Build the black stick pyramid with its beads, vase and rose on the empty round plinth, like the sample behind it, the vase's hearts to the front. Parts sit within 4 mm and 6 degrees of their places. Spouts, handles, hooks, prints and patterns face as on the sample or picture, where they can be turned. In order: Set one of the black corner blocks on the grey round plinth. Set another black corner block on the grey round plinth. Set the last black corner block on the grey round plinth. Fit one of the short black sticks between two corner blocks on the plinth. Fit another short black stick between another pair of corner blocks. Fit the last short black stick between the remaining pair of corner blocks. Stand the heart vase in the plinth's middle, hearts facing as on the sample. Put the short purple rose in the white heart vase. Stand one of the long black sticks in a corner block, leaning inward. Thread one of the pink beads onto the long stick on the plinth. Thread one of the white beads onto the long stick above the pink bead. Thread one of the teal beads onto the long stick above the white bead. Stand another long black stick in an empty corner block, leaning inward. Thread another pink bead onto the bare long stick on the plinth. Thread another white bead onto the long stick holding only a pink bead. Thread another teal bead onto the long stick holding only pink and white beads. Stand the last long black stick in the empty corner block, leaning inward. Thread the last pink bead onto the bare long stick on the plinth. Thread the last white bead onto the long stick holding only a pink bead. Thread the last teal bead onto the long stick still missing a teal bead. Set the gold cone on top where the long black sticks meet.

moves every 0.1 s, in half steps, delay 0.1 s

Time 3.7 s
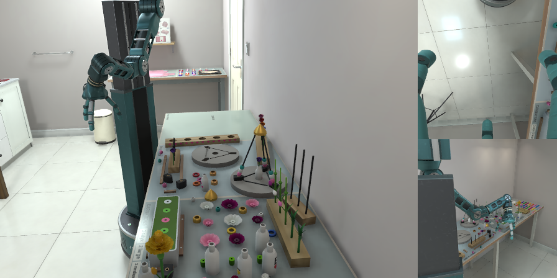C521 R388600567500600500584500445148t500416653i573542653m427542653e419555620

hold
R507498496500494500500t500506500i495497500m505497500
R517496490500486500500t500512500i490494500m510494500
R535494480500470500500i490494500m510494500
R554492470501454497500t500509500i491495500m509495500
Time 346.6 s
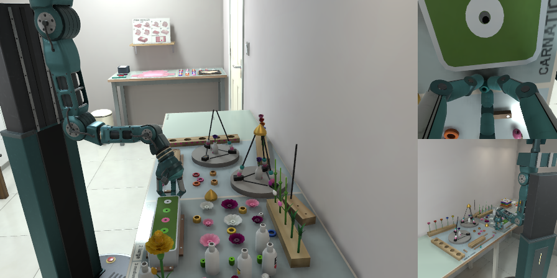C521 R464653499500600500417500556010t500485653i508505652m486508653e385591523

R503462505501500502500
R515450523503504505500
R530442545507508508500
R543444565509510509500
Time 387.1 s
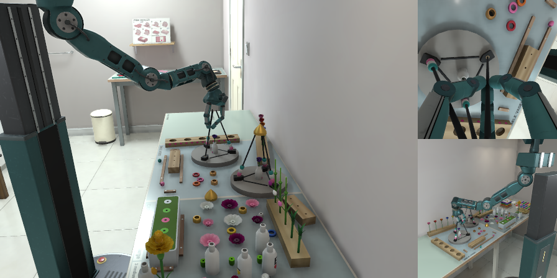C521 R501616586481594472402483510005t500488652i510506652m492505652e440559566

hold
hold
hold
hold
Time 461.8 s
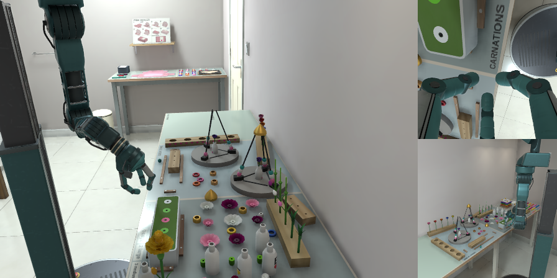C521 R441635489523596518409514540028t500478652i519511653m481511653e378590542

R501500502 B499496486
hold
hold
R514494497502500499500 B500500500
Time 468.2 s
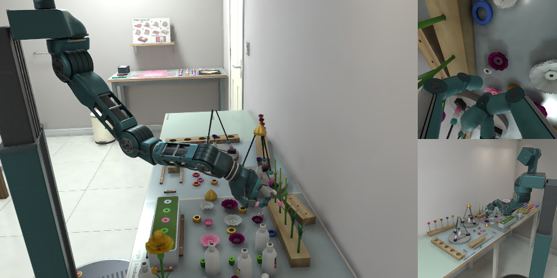C521 R533644469539588529413524543022t500484647i482490607m481511653e440597495

Ri502501509
Ri502501509
hold
hold
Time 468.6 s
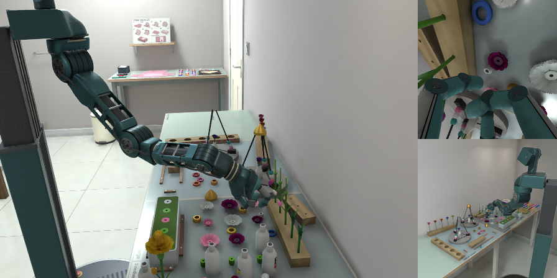C521 R533644469539588529413524543020t500485647i484491619m481511653e440597495

Ri500500501
hold
hold
Rt500495500
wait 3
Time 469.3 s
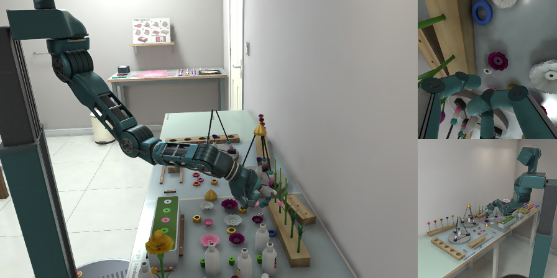C521 R533644469539588529413524543023t500480647i485491620m481511653e440597495

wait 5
R498498501495494498500t500452505i533519532m501499500
R494496501486484496500t500457505
R489492501475472496500
R487490501465462495500t500489499
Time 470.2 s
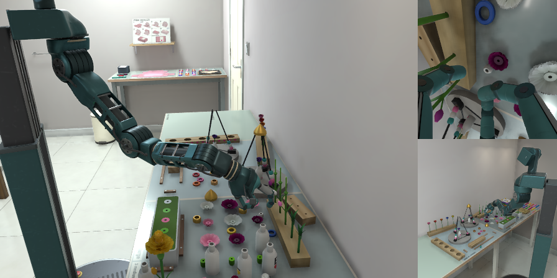C521 R533643469539588527411527537036t500447654i504502645m482510653e439597496

R488488500461456492500t500495500
R493484508460452490500t500491500i501500500m502499499
R497480515457450490500t500496501i489494494m512493494
R501482513456450490500t500512500i475486484m525485484
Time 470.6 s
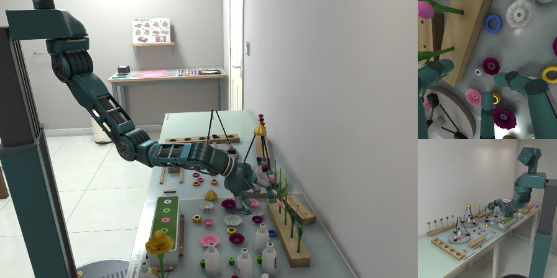C521 R529642467537592513407537501050t500439654i517510652m482510653e437600496

R500492504458450491500t500536496i465480471m534480471
R500496496460452490500t500538494i472484475m528484475
R499496494460454490500t500494499i513507507m487507507
R499494498460454490500t500486501
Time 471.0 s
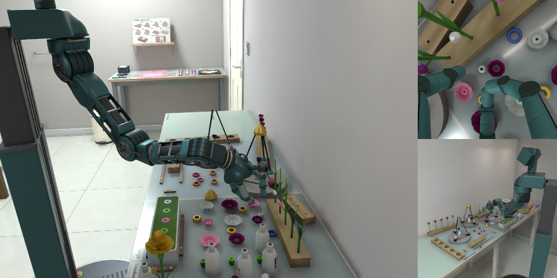C521 R530639469542591498418537456015t500464651i505503645m495503646e436601498

R498496501460452490500t500489502i514508506m487508506
R498498501460452490500t500508500i508505503
R500500500460454490500t500511500i503502501
R500500500460454490500t500511500m499500500
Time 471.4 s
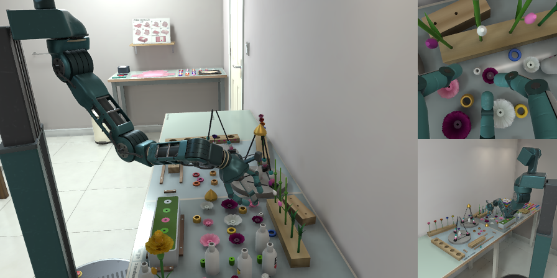C521 R530638468551585487442523422041t500455652i518510652m482510652e435602497

R498500501462452489500t500512500
R499500503462452489500t500512500i499500500
R499500503462454489500t500512500m501499500
R499500503461454488500t500507499i494497498m506497498
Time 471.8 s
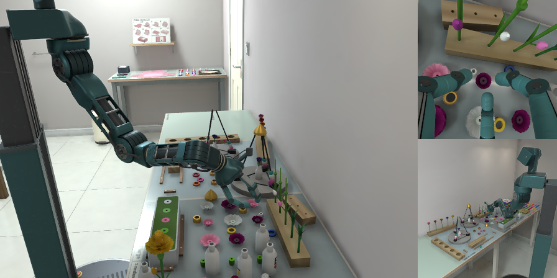C521 R530638468563576484475500403032t500469652i518511652m481511652e434602497

R499500503461452488500t500516493i478487487m522487487
R499500503462452489500t500502500i500500501m500500501
R499498503462452489500t500502500i499499500m501499500
R499498503462452489500t500509497i492495495m508495495
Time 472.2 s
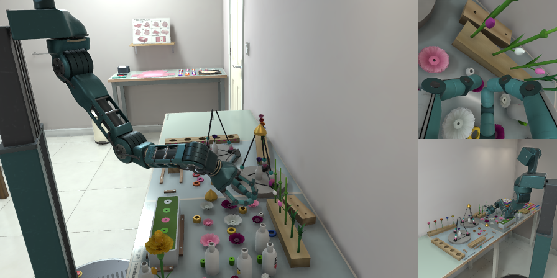C521 R530638469575565487509472404005t500483649i507504647m493504647e434602496

R500498504464452488500t500499502i506504502m494504502
R500496504464452488500
R500494504464452488500
R498494505464450488500
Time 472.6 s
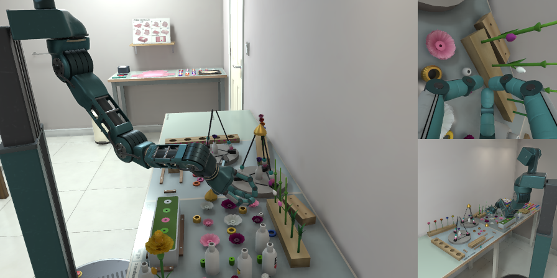C521 R530637470583556499536445425014t500483651i512507650m488507650e435601495

R500492504464450488500
R500490504464450488500
R501488506464450488500
R501488506464450488500
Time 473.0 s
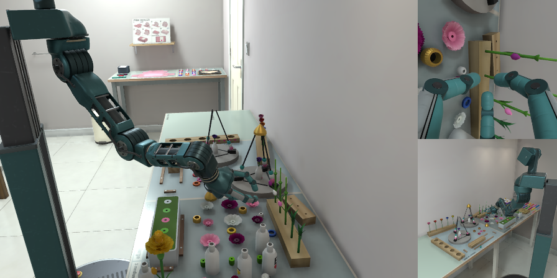C521 R530635471585550517553425460023t500480653i517510652m483510652e437598493

R503486505465452490500
R504484503463452491500
R504484503463450491500
R504482503465450490500
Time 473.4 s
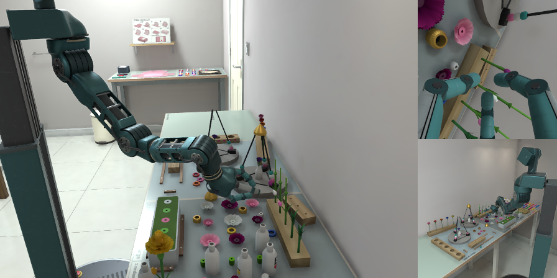C521 R530632473579551534553415503023t500480653i517510652m483510652e440594492

R503482501465450490500
R503480501465450490500
R505480502463450491500
R505480502463452491500
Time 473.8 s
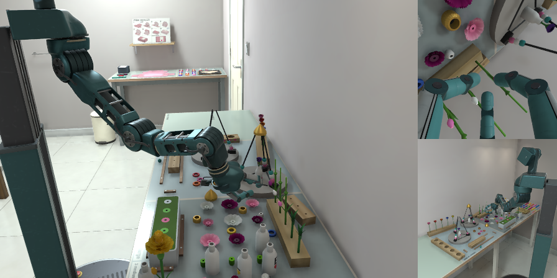C521 R531628473568556548538418543023t500480653i517510652m483510652e444589490

R507478501463452491500
R508478498464450493500
R511476499464450493500
R509476500466450492500
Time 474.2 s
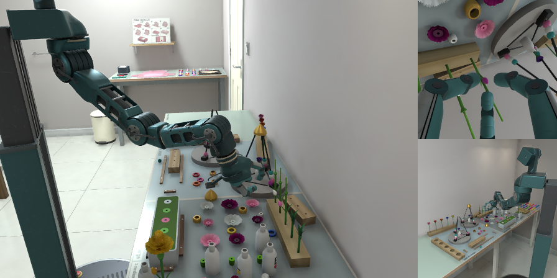C521 R532624473552567553511433574023t500480653i517510652m483510652e448584491

R511476499464450493500
R512476498464450493500
R512478500464452493500
R511480499467454491500
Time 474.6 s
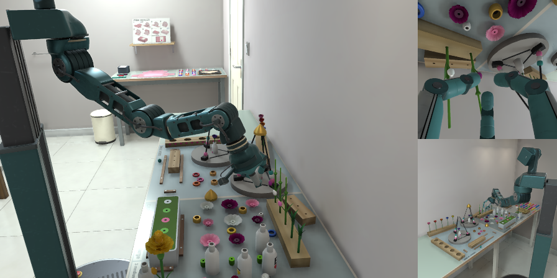C521 R534619473536579550476456586023t500480653i517510652m483510652e452578492

R511484499475466493500
R506490499485478497500
R502494499492490498500
R500498500497496499500
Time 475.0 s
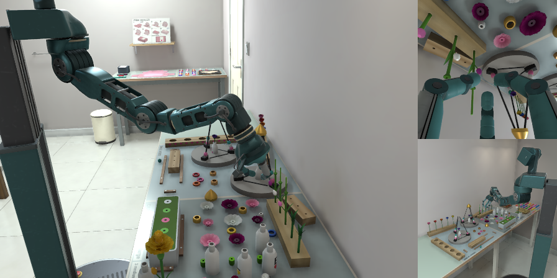C521 R536616472527586543452474584023t500480653i517510652m483510652e454576493

hold
hold
R500502500
R500508500e500508500
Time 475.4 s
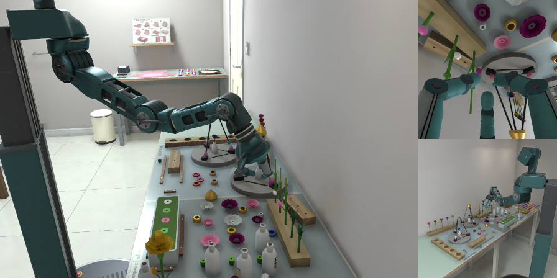C521 R536616472527587542450475583023t500480653i517510652m483510652e454576493

R500522500e500522500
R500536500e500538500
R500548500e498546501
R500556500e498548501
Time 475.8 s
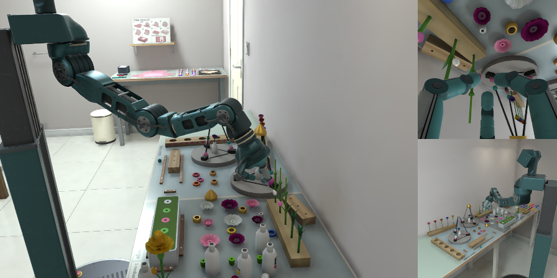C521 R536621472527587542450475583023t500480653i517510652m483510652e454580493

R500548500e498544501
R500542500e500542500
R500540500e500542500
R500540500e500542500
